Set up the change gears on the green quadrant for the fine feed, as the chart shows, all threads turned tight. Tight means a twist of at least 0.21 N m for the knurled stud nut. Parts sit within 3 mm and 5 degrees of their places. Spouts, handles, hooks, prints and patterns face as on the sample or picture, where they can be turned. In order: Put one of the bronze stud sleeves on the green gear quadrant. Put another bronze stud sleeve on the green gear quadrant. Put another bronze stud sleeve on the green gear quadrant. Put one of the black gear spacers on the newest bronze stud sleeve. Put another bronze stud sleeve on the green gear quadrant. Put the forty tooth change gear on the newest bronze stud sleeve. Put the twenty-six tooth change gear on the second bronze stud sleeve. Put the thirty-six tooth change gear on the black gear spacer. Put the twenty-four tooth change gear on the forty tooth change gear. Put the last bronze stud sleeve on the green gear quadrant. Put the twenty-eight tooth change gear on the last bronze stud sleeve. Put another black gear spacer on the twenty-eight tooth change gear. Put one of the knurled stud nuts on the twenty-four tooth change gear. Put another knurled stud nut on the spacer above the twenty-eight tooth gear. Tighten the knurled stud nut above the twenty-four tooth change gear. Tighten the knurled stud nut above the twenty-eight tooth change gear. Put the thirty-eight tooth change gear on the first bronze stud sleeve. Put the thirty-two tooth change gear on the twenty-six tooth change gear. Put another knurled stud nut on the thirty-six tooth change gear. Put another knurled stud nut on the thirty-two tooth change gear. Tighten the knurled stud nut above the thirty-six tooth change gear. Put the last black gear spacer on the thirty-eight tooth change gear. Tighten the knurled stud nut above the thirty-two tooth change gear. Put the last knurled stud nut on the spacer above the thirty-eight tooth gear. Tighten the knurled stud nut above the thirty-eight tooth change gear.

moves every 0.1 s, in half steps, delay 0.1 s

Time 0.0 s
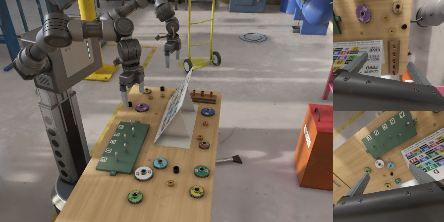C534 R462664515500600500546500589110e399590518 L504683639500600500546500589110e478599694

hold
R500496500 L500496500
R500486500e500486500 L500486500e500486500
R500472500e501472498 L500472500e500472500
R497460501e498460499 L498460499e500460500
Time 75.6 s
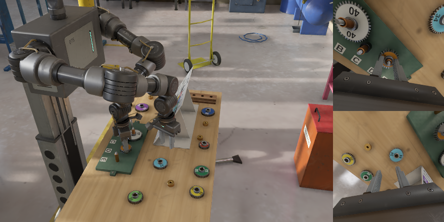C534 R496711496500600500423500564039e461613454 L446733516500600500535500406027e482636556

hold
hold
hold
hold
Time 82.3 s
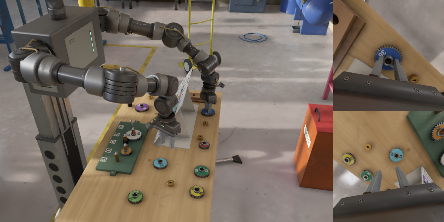C534 R496711495500600500423500564039e461613454 L552740602500600500527500404027e504635620

L500498500
hold
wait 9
L498466499
L499432497
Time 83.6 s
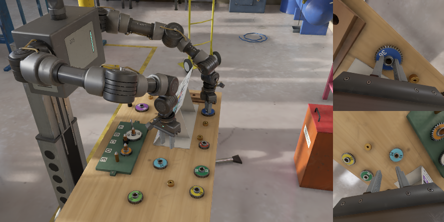C534 R496711496500600500423500564039e461613454 L552740602500600500527500404027e504633622

L498404495
L494388490500498500500
L492384485500496500500
L492384477
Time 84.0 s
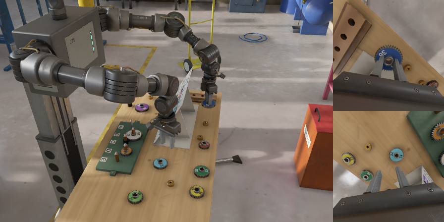C534 R496711496500600500423500564039e461613454 L552723601500600500527500404027e506622628

L488388471499496502500
L486390467
L481396463500496500500
L479396459500496500500e494426490
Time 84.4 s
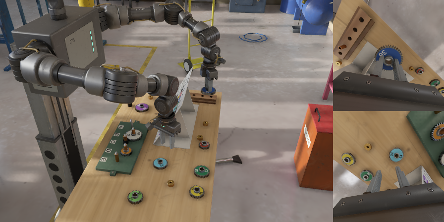C534 R496711496500600500423500564039e461613454 L549696594500600500530500405027e505604631

L473396454500496500500e491416484
L466400452500496500500e487412477
L458408452500494500500e484422483
L449412452e481426485
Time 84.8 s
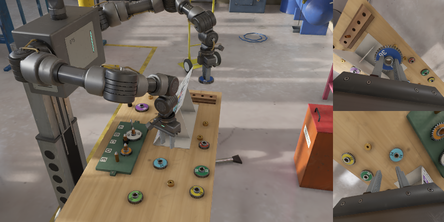C534 R496711496500600500423500564039e461613454 L544678586501600500533500406027e504590629

L433426455499496502500e479434493
L420442459499496502500e479442498
L406466463500496500500e482454499
L399488464e489474499
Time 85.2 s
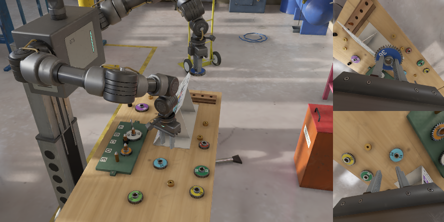C534 R496711496500600500423500564039e461613454 L530662576500600500536500407027e499576627

L397510463499498502500e499496490
L398524461499496502500e504506480
L404532460e508512468
L403538457499498502500e511518454
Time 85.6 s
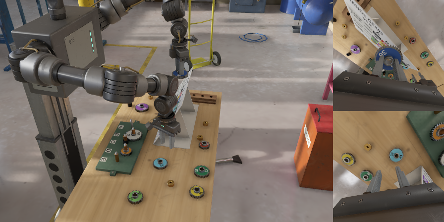C534 R496711496500600500423500564039e461613454 L509664568501600500538500408027e498573625

L406542456e512524443
L406544454500498500500e510526431
L411546454e508528422
L413548455e503532413
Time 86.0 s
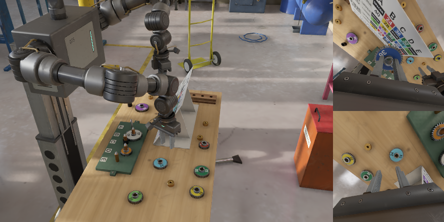C534 R496711496500600500423500564039e461613454 L489673559501600500540500408027e501578613

L415550455e499536409
L415552455499498502500e491544402
L417554456e487548402
L419558456e479554400
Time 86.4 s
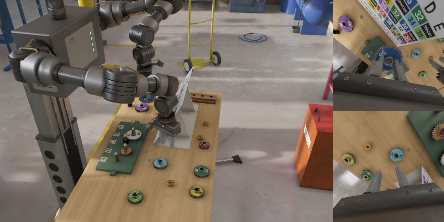C534 R496711495500600500423500564039e461613454 L470685549500600500541500409027e501586593

L422562458e474558404
L426566460500498500500e472576412
L436568463
L446566469
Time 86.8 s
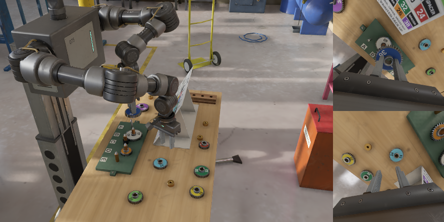C534 R496711495500600500423500564039e461613454 L453699540500600500542500409027e496600572

L461558479
L473550488
L486538492
L495528497
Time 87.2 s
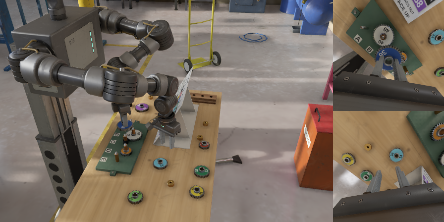C534 R496711495500600500423500564039e461613454 L444712534500600500542500409027e490614562

L500516500
L499508502
L499502502
L498500499
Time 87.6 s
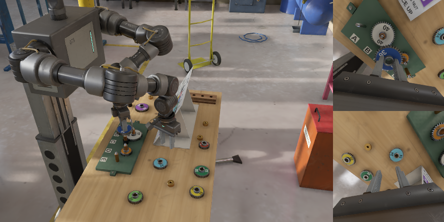C534 R496711495500600500423500564039e461613454 L444717534500600500542500409027e489619561

hold
hold
hold
L497516501
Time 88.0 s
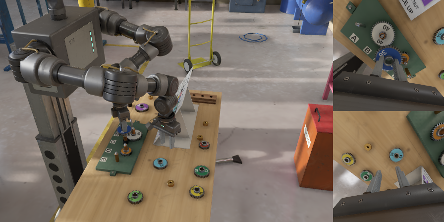C534 R496711495500600500423500564039e461613454 L444718534500600500542500409027e489619561

L497534501
L497536501
L500528500e500536509
L500526500e500544513
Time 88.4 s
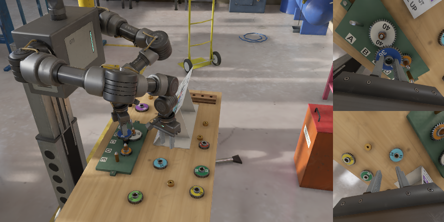C534 R496711495500600500423500564039e461613454 L443724534500600500542500409027e489624561

L499526502
L500520500500498500500
L500512500
hold
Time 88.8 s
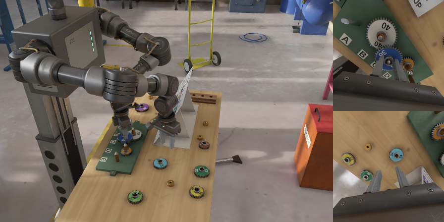C534 R496711496500600500423500564039e461613454 L443730534500600500542500409027e488632563

hold
hold
L500500500500500500512
hold
hold
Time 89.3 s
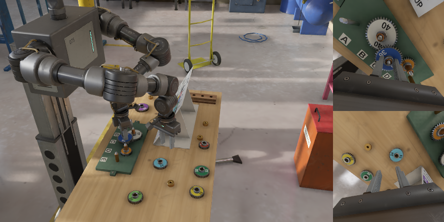C534 R496711495500600500423500564039e461613454 L443731534500600500543500409027e488633563

hold
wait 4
L497500501
hold
hold
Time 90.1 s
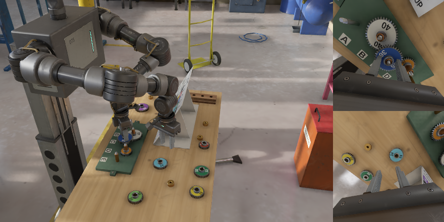C534 R496711496500600500423500564039e461613454 L443730534500600500543500409039e488633563

hold
R511500474 L502476501
R526502448 L503454504
R534504423 L513452509
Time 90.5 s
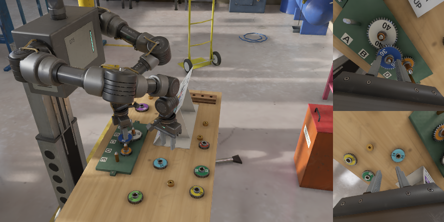C534 R498711492500600500423500564039e461613453 L443727534500600500543500410039e489632563

R539504410 L527462521
R541504402 L549470540
R543504403 L565476556
R541506411 L576482561
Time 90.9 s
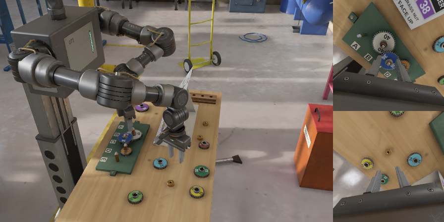C534 R506712472500600500423500564039e458614448 L451719540500600500543500409039e494624569

R538508416e502504505 L580486563
R529510434 L579490560
R519510456 L569492558e527476589
R510508478 L553498545
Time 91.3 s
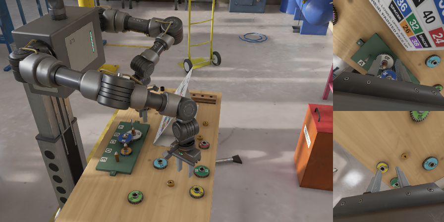C534 R513714456500600500423500564039e459615448 L468716553500600500543500409039e503619590

R502504492 L536506531
L517508516
L507502504
hold
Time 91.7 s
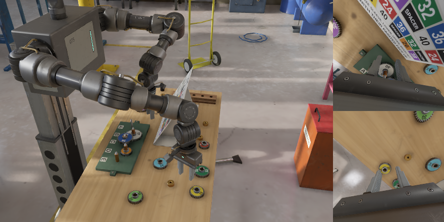C534 R514715455500600500423500564039e459616449 L474717559500600500542500409039e506617601

hold
hold
hold
hold
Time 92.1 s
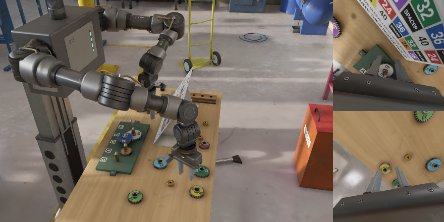C534 R514715454500600500423500564039e459616449 L475717559500600500542500409039e506617601

R502500501
hold
hold
hold
B500500503
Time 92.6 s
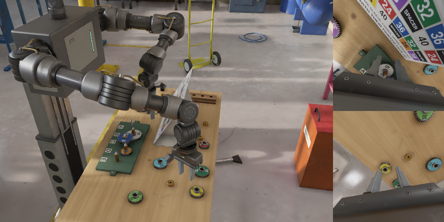C534 R514715454500600500423500564039e459617450 L475717559500600500543500409039e506617601

B500500513
B500500528
R502498505 L500500504 B500500544
R502498508 B500500555
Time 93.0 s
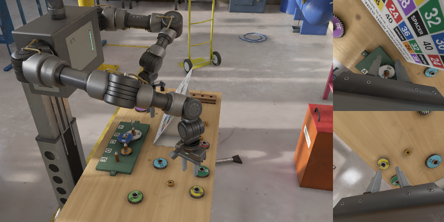C534 R520715462500600500419500559039e463617453 L474717564500600500547500412039e504617606

R502498508 B500500563
L498500504 B500500570
B500500574
B500500573
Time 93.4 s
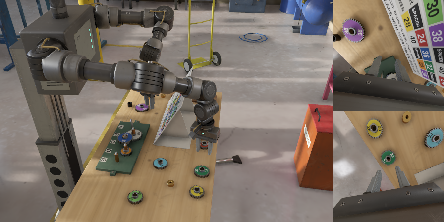C534 R536715493500600500409500542039e481617471 L471717584500600500564500423039e493617629

B500500569
B500500564
B500500554
B500500542
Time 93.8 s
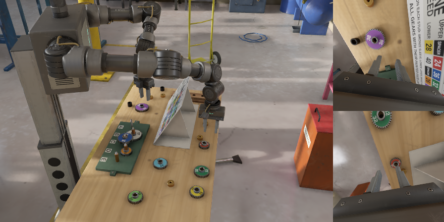C534 R547715530500600500402500521039e500617500 L463717604500600500579500439039e472617656

B500500529
R498500495 L500498496 B500500514
R499500493 L503498495
R501500494
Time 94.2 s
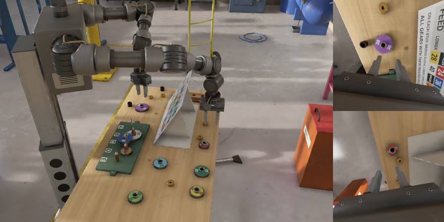C534 R548715539500600500401500516039e503617507 L460717609500600500582500443039e466617661

L501500498
hold
hold
R486522488500504500503 L521490516500496500494
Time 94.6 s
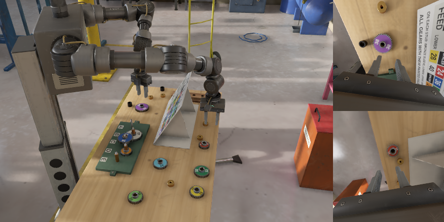C534 R548715538500600500401500516039e503616506 L461717608500600500582500443039e467617660

R474548472500506500500 L545480531500494500500
R468562467500508500500 L564474541500490500500
R469562472500508500500 L577472551500486500500
R478552481500506500500 L583472556500484500500
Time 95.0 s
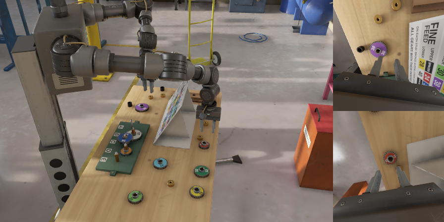C534 R543725533500600500402500521042e503621500 L471713615500600500586500448033e465613666

R487538491500504500500 L583474556500482500500e489470521
R493524496 L583476556500482500500
R496516498 L587476554500480500500
L586478551501480498500
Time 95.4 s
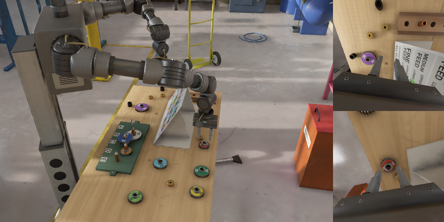C534 R540732531500600500403500523042e502627497 L490707628499600500592500460033e462607671

L588480552501480498500
L587488549500482500500
L585494548500482500500
L579506543501482498500
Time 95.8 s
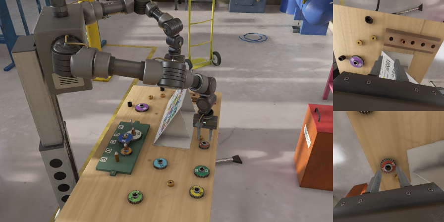C534 R540733531500600500403500523042e502628498 L509704639499600499597501474033e463606669

L568522534501486498500
L547544518501488498500
R500500500 L528562506501488498500
L512568499501490498500
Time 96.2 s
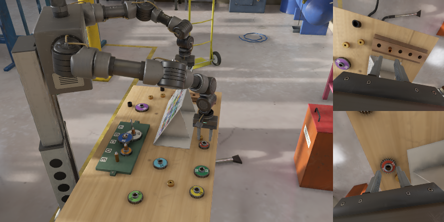C534 R540733531500600500403500523042e502628498 L522710645500600499599500485033e467612660

L502562496501492498500
L499550497
L499538497500496500500
L498524499
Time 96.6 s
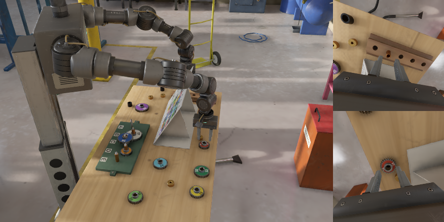C534 R540733531500600500403500523042e502628498 L523723644500600499600500490033e468625653

L498514499
hold
hold
hold
R500516500 L500522500
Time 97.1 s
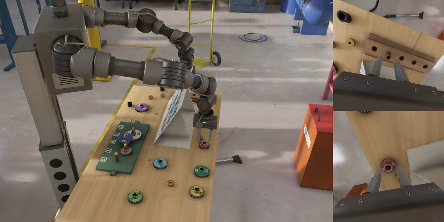C534 R540733531500600500403500523042e502628498 L522725644500600499600500491033e468626653

R499532497 L501542498
R499536497 L500546496
R501526498 L502534501503500499500
R500514500 L500518500
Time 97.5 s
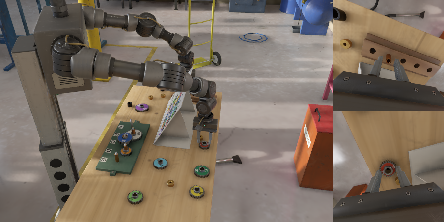C534 R540738531500600500403500523042e501632500 L522732644500600499600500491033e468632649

hold
hold
hold
R500500500500500500460 L500500500500500500467
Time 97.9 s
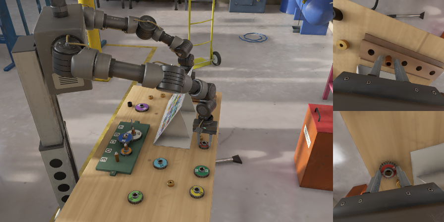C534 R540740531500600500403500523042e500634500 L522734644500600500600500491033e468634647

R500500500500500500460
R500500500500500500460 L500500500
R500498500500500500471
hold
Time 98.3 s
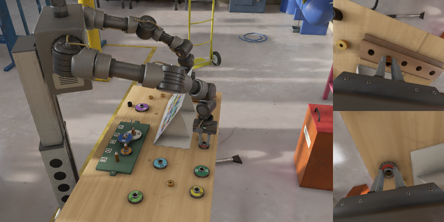C534 R540740531500600500403500523026e500634500 L523734644500600501600500491016e468634647

hold
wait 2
R498480487
R492462468
R482454440e504448420
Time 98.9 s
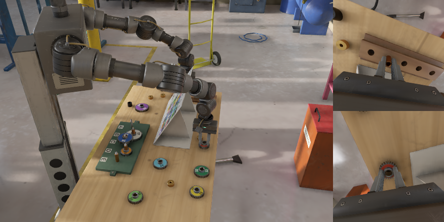C534 R540737529500600500403500523026e501632499 L523734644500600500600500491015e468634647

R468458419
R453458411
R437460423
R418462442
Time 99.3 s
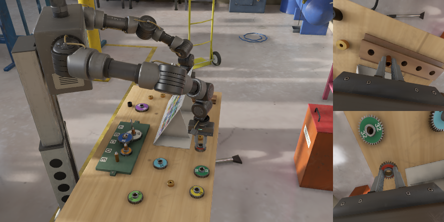C534 R532729512501600500403501523026e500622479 L523734644500600501600500491015e468634647

R404462467499502502500e475468423
R396464492e478476443
R392468508e485482465 Le501492503
R395474523e495490488
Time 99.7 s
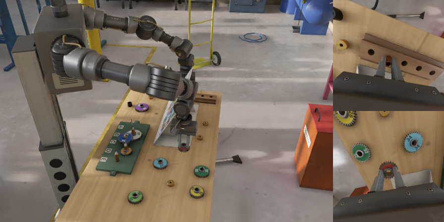C534 R508720507501600500403501524026e494615459 L523734644500600500600500491015e468633647

R395476535e504494505
R398480545502498501500e512498529
R400482551e519500549
R403484559499498502500e528506574
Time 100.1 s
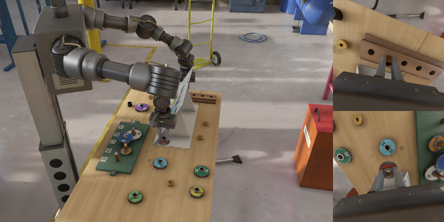C534 R489716514501600500403501523026e495614461 L523734644500600501600500491015e468633648

R409490564499496502500e531508598
R412492571
R416494575
R424500575500498500500
